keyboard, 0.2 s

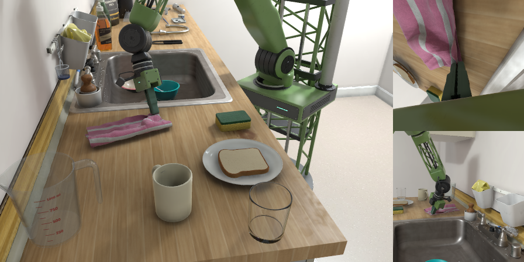R -127 515 977, 25 89 -39, -46 46 75, 2. Camera 1432, 0 51 86, 100 0 0

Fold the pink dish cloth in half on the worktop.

> d2 x2
